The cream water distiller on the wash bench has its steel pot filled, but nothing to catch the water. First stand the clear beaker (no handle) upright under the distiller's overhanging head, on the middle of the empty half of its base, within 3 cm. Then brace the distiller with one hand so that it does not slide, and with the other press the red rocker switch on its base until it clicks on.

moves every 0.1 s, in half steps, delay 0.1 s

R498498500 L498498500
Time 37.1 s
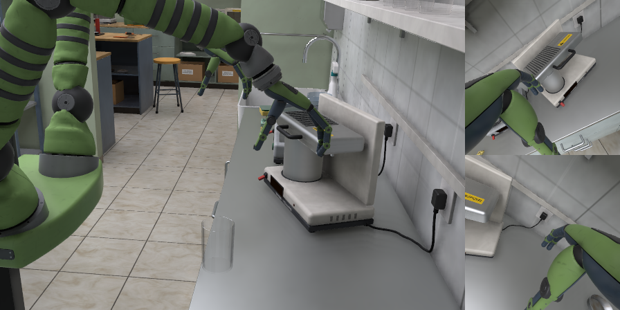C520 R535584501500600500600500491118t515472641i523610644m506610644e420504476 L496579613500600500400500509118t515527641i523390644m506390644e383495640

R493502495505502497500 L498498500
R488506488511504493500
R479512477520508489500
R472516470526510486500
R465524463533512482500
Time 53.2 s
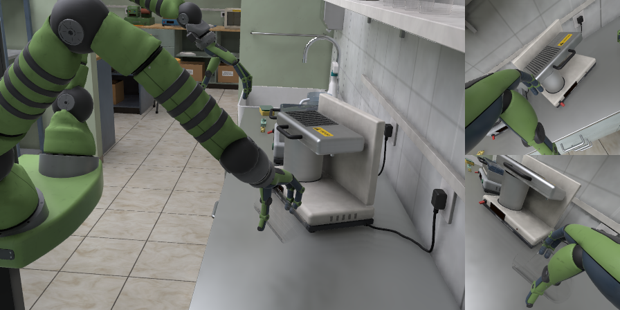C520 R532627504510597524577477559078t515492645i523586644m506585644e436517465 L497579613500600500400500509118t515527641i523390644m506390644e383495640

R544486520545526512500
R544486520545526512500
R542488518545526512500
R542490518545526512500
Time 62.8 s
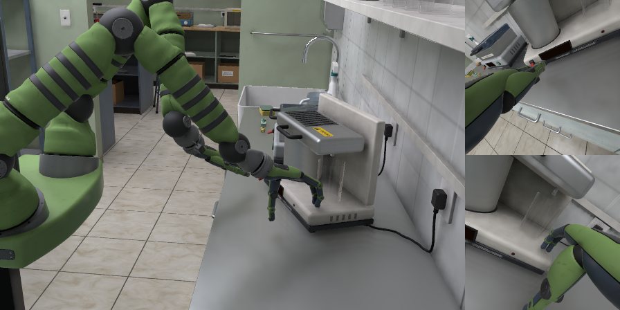C520 R546640538529596506594471518110t515479643i523603644m506604644e440526525 L492647582503600502419504441031t564379585i527338613m504326618e445513615

R498510498
R498510498
hold
hold
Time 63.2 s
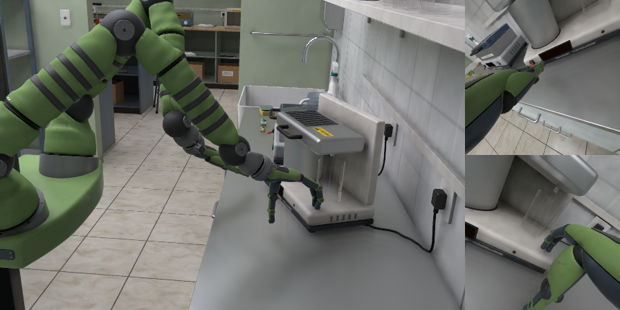C520 R546641538529596506594470518110t515479643i523603644m506604643e441527526 L492647582503600502419504441031t563378585i527338613m504326618e445513615

hold
L504516501505500495500
R498504500 L512536504510500489500
R498506500500500502500m500499501 L521560507514500484500
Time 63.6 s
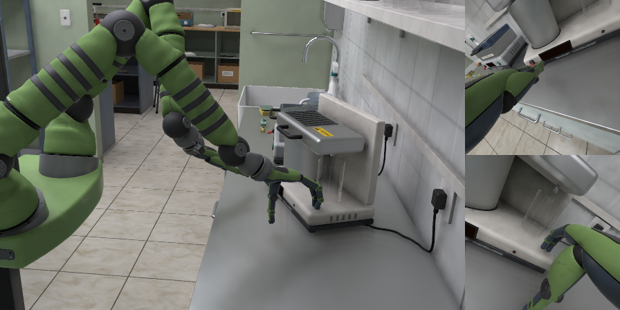C520 R546641538529595506594470518110t515479643i523603644m506604643e441528526 L493649583505600504419506441031t563378585i527338613m504326618e448514613

L527574510517500478500
R498508500 L531576510517500476500
L535570511515500478500
L539552512510500483500
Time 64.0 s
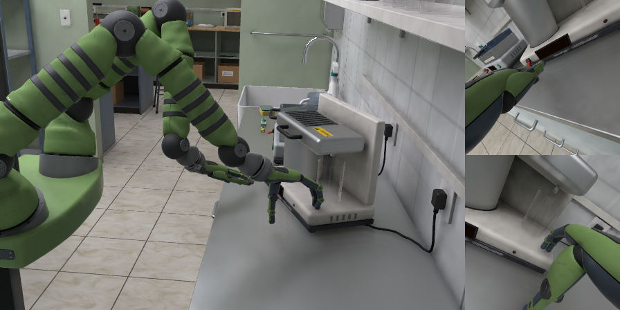C520 R547641538530595506593469518110t515479643i523603644m506604643e441528526 L498660585516598513421521442031t563378585i527338613m504326619e459526604

L540532514
R496508499 L538516514503500494500
Rm501499502 L531504510
L519494507
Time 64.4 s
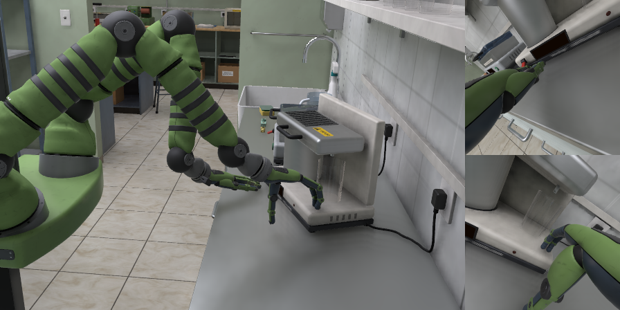C520 R547641538530595506593469518110t515479643i523603644m506604643e441528527 L504664587520597515422525443031t563378585i527338613m504326619e463531603

R496510499 L510484503
L504476501
L500470500
L500470500
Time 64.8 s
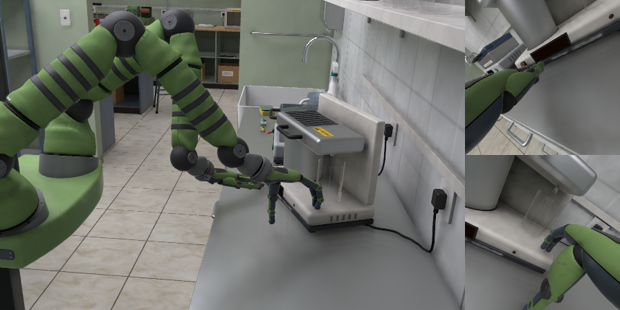C520 R547641538531595506593469518110t515479643i523603644m506604644e440528527 L506663587520597515422525443029t563378585i527338613m504329622e462530604

L500470500
L500478500
Lm500498497
Lm500499499
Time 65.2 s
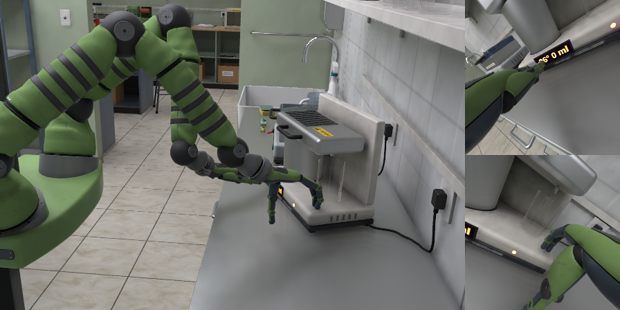C520 R547641538531595506593469518110t515479643i523603644m506604644e440528527 L506659588521597515422525443030t563378585i527338613m504327620e460527605

Lm500498498
Lm500498497
Lm500498497
R496506497t500497499i500503500m500501501 L496498497
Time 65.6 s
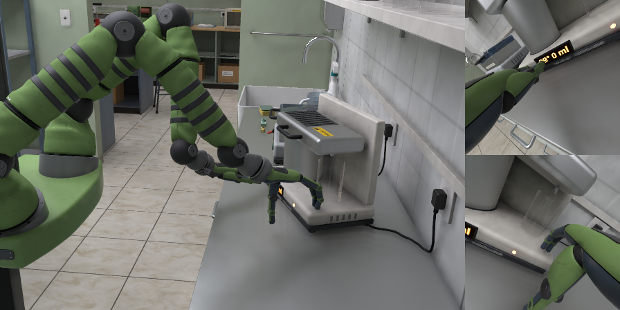C520 R547641538531595506593469518110t515479643i523603644m506604644e440528527 L506659587520597515422525443030t563378585i527338613m504328621e460526605

R492490497t500494498i500507500m500507501 L483496494
R487470492t500494498m500508501 L465492489
R479444475m500507500 L448472485m500497497
R470424457m500501499 L440450481m500499500
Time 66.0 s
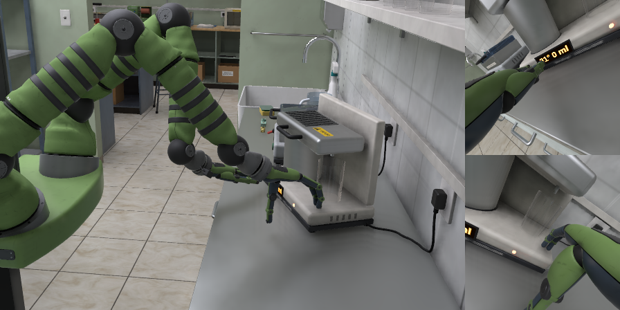C520 R545638537529596506594470518118t515473641i523610644m506612645e439525524 L502658586521597515422525443031t563378585i527338613m504325617e458525604

R464422438 L448420485m500501502
R462428428 L461398488
R466438429m500499500 L473390492
R471448435 L479394493
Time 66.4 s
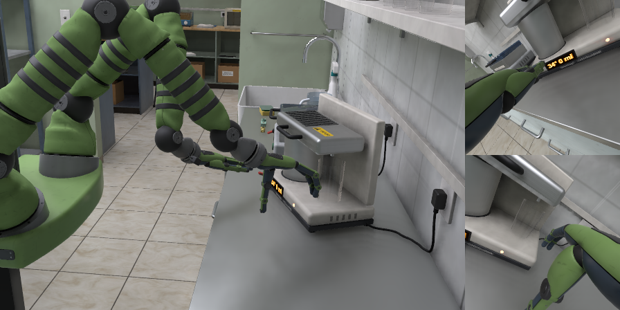C520 R540627527529596506594471518118t515472641i523610644m506611644e433515513 L495644584521597515422526443031t563378585i527338613m504326619e448515607

R475460448 L482408496
R481470461 L486422496
R487480476 L488438496
L490454497
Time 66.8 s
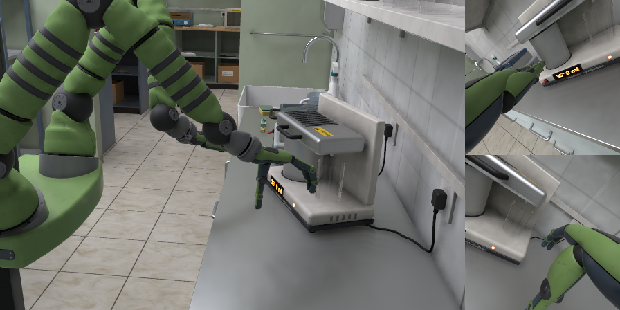C520 R537622521529596506594471518118t515472641i523610644m506610644e430510507 L493632584521597515422526443031t563378585i527338613m504326619e439508611

L494470497
L496484499
hold
hold
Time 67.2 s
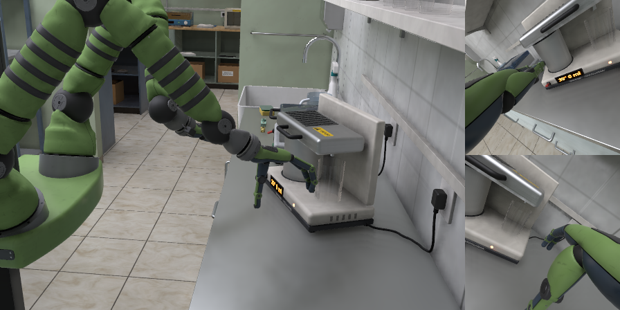C520 R537621520528596506594471518118t515472641i523610644m506610644e429509505 L492627583521597515422525443031t563378585i527338613m504326619e434505614

hold
hold
hold
hold
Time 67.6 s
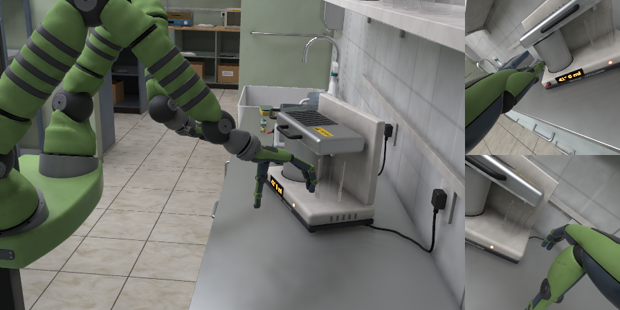C520 R537621520528596506594471518118t515472641i523610644m506610644e429509505 L492627583521597515422525443031t563378585i527338613m504326619e434505614

hold
hold
hold
hold
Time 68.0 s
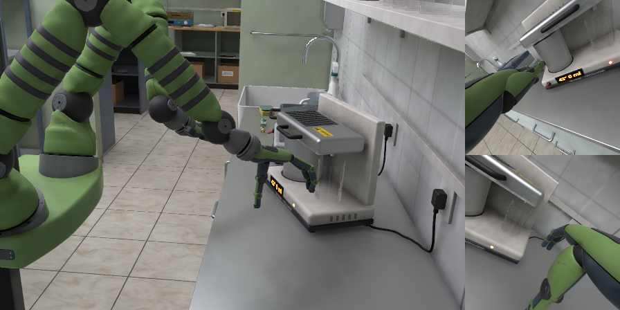C520 R537621520528596506594471518118t515472641i523610644m506610644e429509505 L492627584521597515422526443031t563378585i527338613m504326619e434505614

hold
hold
hold
hold
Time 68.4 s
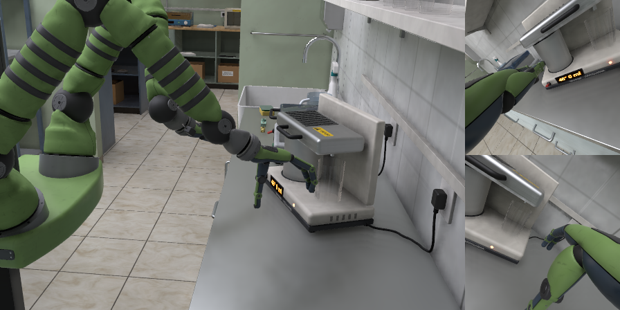C520 R537621520528596506594471518118t515472641i523610644m506610644e429509505 L492627584521597515422526443031t563378585i527338613m504326619e434505614

hold
hold
hold
hold
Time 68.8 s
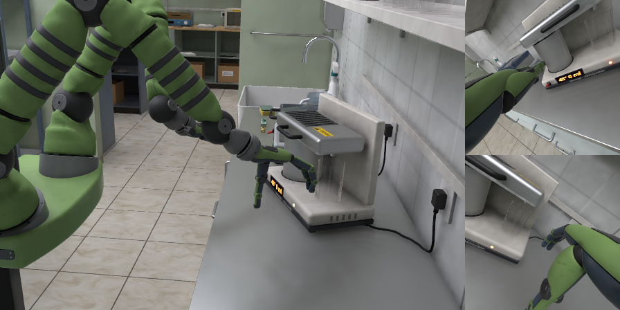C520 R537621520528596506594471518118t515472641i523610644m506610644e429509505 L492627584521597515422526443031t563378585i527338613m504326619e434505614

hold
hold
hold
hold
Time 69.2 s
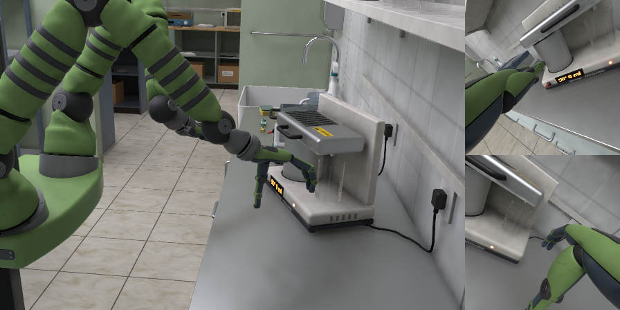C520 R537621520528596506594471518118t515472641i523610644m506610644e429509505 L492627584521597515422526443031t563378585i527338613m504326619e434505614

done
